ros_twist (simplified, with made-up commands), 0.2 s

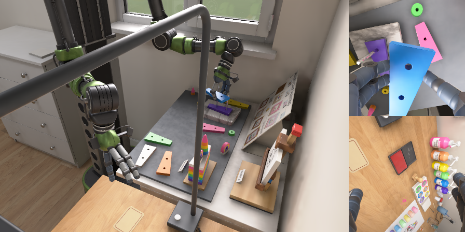R 565 -386 256, 62 -19 -76, 77 -1 64, 126, tips 0 -75 146, 12 74 147, -12 74 147. L 481 287 186, -2 3 -100, -10 -99 -3, 43, tips 0 30 144, 12 -30 146, -12 -29 146. Base. Camera 1005 -658 835, -53 61 -59, 76 65 0

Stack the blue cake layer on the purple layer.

right_twist: {linear: {x: 0.000, y: 0.002, z: 0.001}, angular: {x: 0.00, y: 0.00, z: 0.00}}
right_gripper: {position: 0.126}
right_thumb: {thumb_x: 0.000, thumb_y: 0.000, thumb_z: 0.000}
right_index: {index_x: 0.000, index_y: 0.000, index_z: 0.000}
right_middle: {middle_x: 0.000, middle_y: 0.000, middle_z: 0.000}
left_twist: {linear: {x: -0.028, y: 0.217, z: 0.137}, angular: {x: -0.02, y: 0.05, z: 1.05}}
left_gripper: {position: 0.027}
left_thumb: {thumb_x: 0.000, thumb_y: 0.006, thumb_z: 0.005}
left_index: {index_x: 0.000, index_y: -0.005, index_z: 0.001}
left_middle: {middle_x: 0.000, middle_y: 0.000, middle_z: 0.000}
cmd_vel: {linear: {x: 0.000, y: 0.000}, angular: {z: 0.00}}
